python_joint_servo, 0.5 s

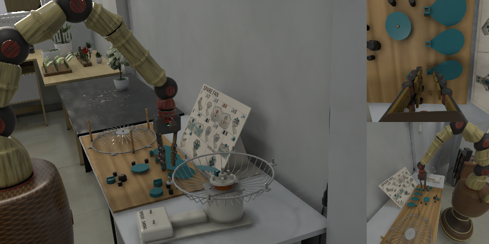R joints -8 22 32 91 2 39 -85, 573 81 810, -7 1 -100, 100 4 -7, 26. Torso joints 169. Base. Camera 207 -1337 1476, 28 90 -33, 94 -32 -8
arm.servo_j([-0.138, 0.391, 0.553, 1.585, 0.030, 0.675, -1.491])
arm.gripper.move(0.026)
torso.move(0.169)
base.move(0.000, 0.000, 0.000)

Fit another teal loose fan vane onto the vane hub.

arm.servo_j([-0.129, 0.417, 0.564, 1.573, 0.030, 0.650, -1.501])
